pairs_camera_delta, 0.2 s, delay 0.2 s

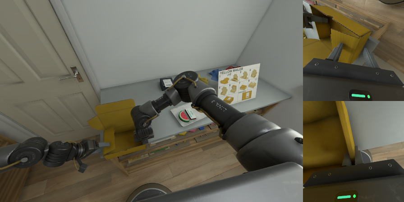R -50 243 687, -6 53 85, 96 -21 20, 9. L -270 260 599, 46 26 85, -78 58 24, 63. Base. Head -11 46. Camera 1514, 0 -69 -72

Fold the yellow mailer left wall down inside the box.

R: position x=+0 y=+3 z=+2 rotation rx=-0.2 ry=-0.3 rz=-0.4 grip=-5 | L: position x=+11 y=+14 z=+19 rotation rx=-6.7 ry=-14.7 rz=+13.8 grip=-17 | base forward=+0 left=+0 turn_left=+0.0
